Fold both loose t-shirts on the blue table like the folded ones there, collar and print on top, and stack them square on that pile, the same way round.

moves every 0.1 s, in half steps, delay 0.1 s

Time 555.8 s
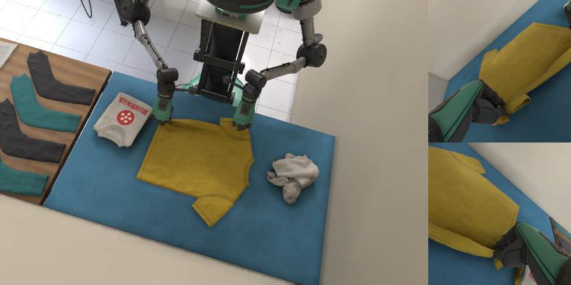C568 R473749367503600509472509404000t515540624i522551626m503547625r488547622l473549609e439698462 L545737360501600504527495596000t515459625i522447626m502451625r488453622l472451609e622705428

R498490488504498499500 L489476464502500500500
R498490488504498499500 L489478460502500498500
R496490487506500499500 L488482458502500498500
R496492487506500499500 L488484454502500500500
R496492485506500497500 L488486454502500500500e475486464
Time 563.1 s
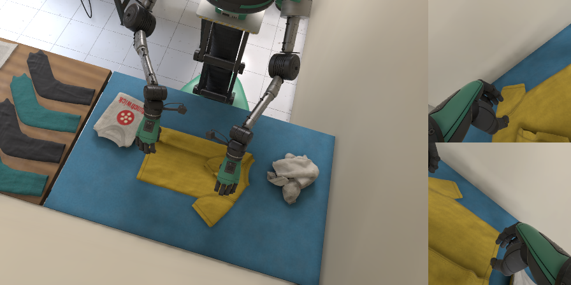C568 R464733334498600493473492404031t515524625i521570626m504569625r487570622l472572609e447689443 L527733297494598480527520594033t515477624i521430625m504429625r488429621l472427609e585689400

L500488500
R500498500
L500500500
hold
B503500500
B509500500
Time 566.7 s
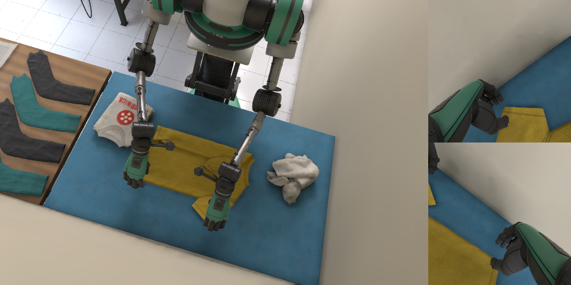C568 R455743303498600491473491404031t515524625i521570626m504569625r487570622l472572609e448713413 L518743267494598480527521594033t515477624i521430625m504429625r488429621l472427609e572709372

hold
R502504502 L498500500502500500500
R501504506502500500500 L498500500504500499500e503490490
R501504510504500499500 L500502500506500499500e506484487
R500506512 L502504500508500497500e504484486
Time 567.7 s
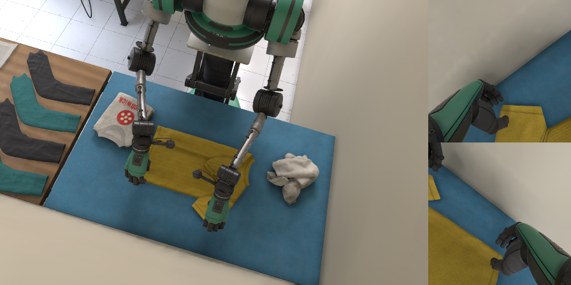C568 R455746307499600496473496404031t515524625i521570626m504569625r487570622l472572609e447714415 L518745268497599489527512595033t515477624i521430625m504429625r488429621l472427609e571704369

R501516504 L500514500508500497500
R500516502504500499500 L500516500508500497500
R500518502 L498516498508500497500
R500516500 L500518500
R500518500 L500516502
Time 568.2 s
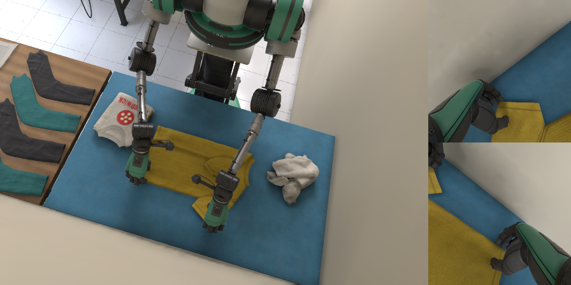C568 R455750308500600500473500404031t515524625i521570626m504569625r487570622l472572609e448714415 L518749268500600498528502596033t515477624i521430625m504429625r488429621l472427609e567699366

R500516502 L500516502
R502512500 L500514500
R500508500 L500510500
Rt501500499
R500506500
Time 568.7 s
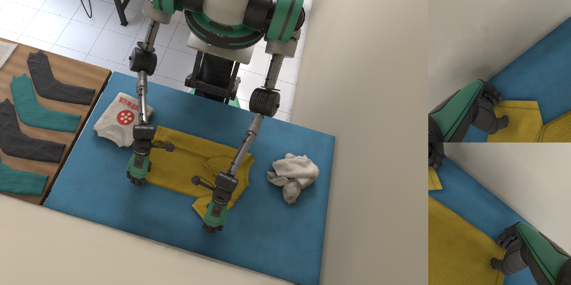C568 R455753309500600500473500404030t514524625i521570626m504569625r487570622l472572609e449714415 L518752268500600498528502596032t515477624i521430625m504429625r488429621l472427609e566699366

hold
Rt501501500 Lm501500500
hold
R500506500
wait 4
R502506502t501504500i500494500m500495500r500495500l500495500 L502506502t500495500i500505500m499505500r500505500l500505500
R501506504t500504500 L503506505
R501506506t500504500i500494500m500495500r500495500l500495500 L503506505i500506500m500505500r500505500l500505500
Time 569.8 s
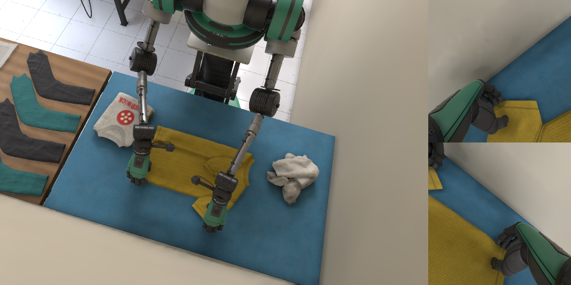C568 R455754309500600500473500404024t515526624i521565626m504566625r487566622l472568609e449715416 L518752268500600498528502596026t515474624i521433626m504433625r488433622l472431609e566700366

R501508506t500504500i500494500m500495500r500495500l500495500 L503506505t500496500i500506500m500505500r500505500l500505500
R501508506t500503500i500494500m500495500r500495500l500495500 L503506505t500496500i500506500m500505500r500505500l500505500
Rt501503500i500494499m500495500r500495500l500495500 L503506505t500496500i500506500m500505500r500505500l500505500
R499506506t501503500i500493499m500495500r500495500l500495500 L503506506t500496500i500506500m500505500r500505500l500505500
R501506506t501503501i500494500m500495500r500495500l500495500 Lt500496500i500506500m500505500r500505500l500505500
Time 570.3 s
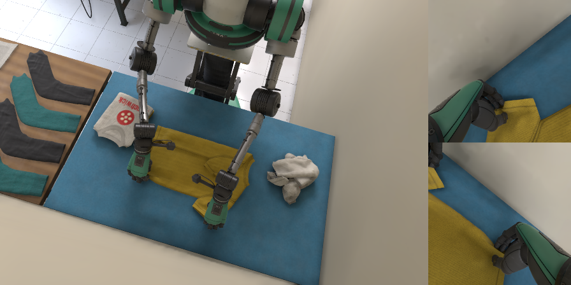C568 R456754310500600500473500404011t515532624i521557625m504558625r487559622l472560609e448715417 L518752270500600498528502596013t515469624i521442626m504440625r488440622l472438609e568702368

R501506506t500503500m500495500r500495500l500495500 L503506505t500496500i500506500m500505500r500505500l500505500
R501506506t500503500i500495500m500495500r500495500l501495500 L503506506t500496500i500507499m500505500r500505500l500505500
R501508506t500504500i500494499m500495500r500494500l501495500 L503506506t500495500i500507499m500505500r500505500l500505500
R501508506i500494498m500495500r500494500l500495500 L503506505t500495500i500506499m500505500r500505500l500505500
Rt500504500m500495500r500495500l500495500 Lt500495500m500505500r500505500l500506500
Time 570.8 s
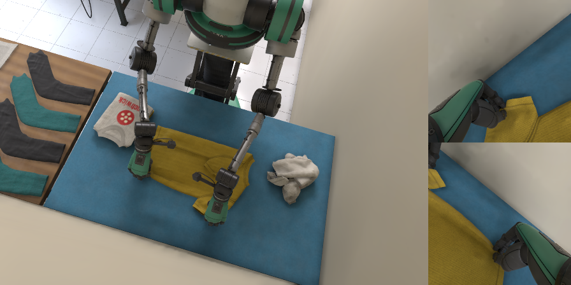C568 R456753311500600499473499404000t515536624i522551626m504551625r487550622l472553609e448716418 L519752271499600498528502596000t515463625i521449626m504448626r487448622l472446609e569703369

Rt500505500i499498500m500496500 Lt500494500m500506500r500505500
Rt500504500i499499500 L502508502t500493500i499502500
Rt501508497i499495498m500497498 Lt501490497i499507498m500503499
Rt502517494i499489496m500494497 Lt502482493i498512495m501506497
Rt503523491i499486494m501492496 Lt503476490i498516494m501508496
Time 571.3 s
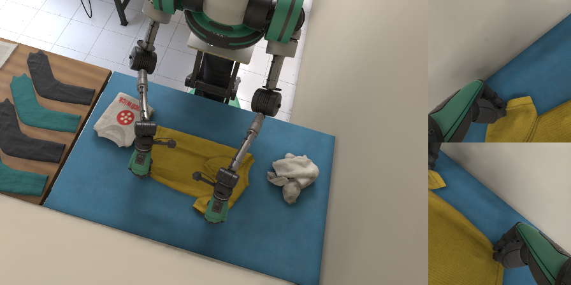C568 R456753312500600499473499404000t514537625i521551626m504549626r487547622l472549609e448716418 L519752271499600498528502596000t514462625i521449626m504451626r487453622l472451609e569704369

hold
hold
Ri496488495
hold
hold
hold
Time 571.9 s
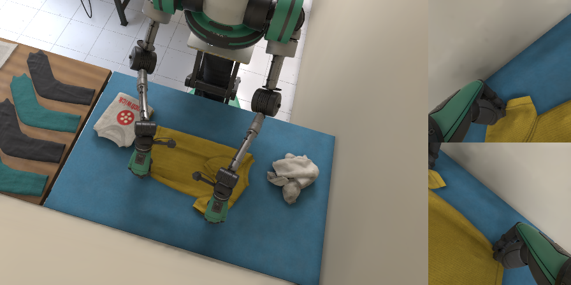C568 R456753312500600499473499404000t514538624i522550626m505549626r487547622l472549609e448716418 L519752271499600498528502596000t514462625i520449626m503451626r487453622l472451609e569704369

R498506502 L504502501
R498504502500500500500 L504494501500500500500
R500502502498500502500 L504486503498500502500
R500500502 L501480504
R499496504496500501500 L501478506496500499500
R499494504 L503476508496500499500e520504501
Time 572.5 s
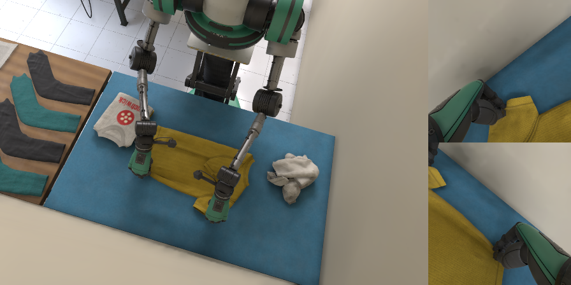C568 R456753312499600499473498404000t514538625i522550626m505549626r487547622l472549609e448717419 L519750272499600497528503596000t514462625i520449626m503452626r487453622l472451609e571705369

R501492504496500499500 L503474510496500501500e530502500
R501492504496500501500 L504472513e526504502
R501492506496500501500 L506474517498500502500e521512507
R501490508496500501500 L505474521496500501500
R501490508496502501500 L505472525496500501500
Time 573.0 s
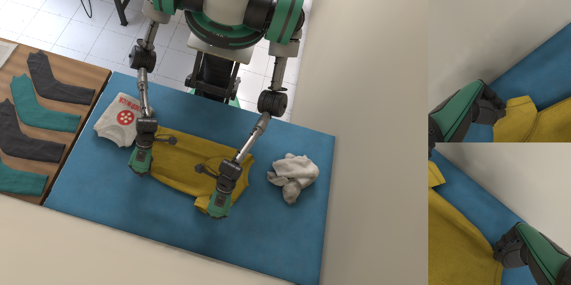C568 R457751313499600495473495404000t514538625i522550626m505549626r487547622l472549609e447718421 L520743275498600493528507596000t514462625i520449626m503452626r487453622l472451609e577707370

R503490508494502501500 L508472529496500501500e513520520
R505490511494500501500 L510472532496500501500
R502490512496498501500 L509472534496500501500
R502492512496500501500 L511476538496500499500
R502490512496500501500 L510478542496500501500
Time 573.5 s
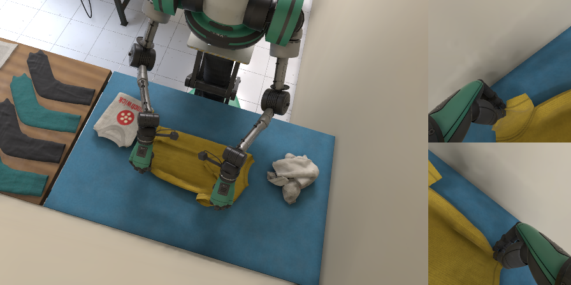C568 R457749316497599490473489404000t514538625i522550626m505549626r487547622l472549609e446719426 L523735283496599488527513595000t514462625i520449626m503452626r487453622l472451609e583713377

R504490515494500501500 L512480544496500501500
R504492517494500501500 L514482546496500501500
R504494517494500501500 L513486548496500501500
R504494515495500503500 L511490548496500501500
R504494515495500503500 L513494548496500501500
